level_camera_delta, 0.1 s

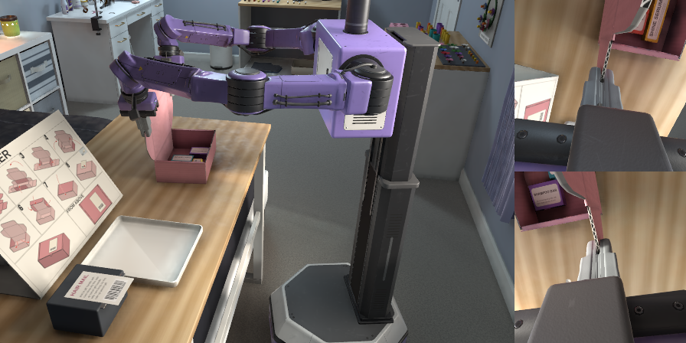R -294 556 1503, 1 95 -31, -100 3 7, 2. L -312 557 1194, 4 95 30, 100 -3 -5, 2. Base. Camera 750, 0 50 87, 100 -1 0

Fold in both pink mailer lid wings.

R510500498501519500501 L508500500500480500501 B500500500
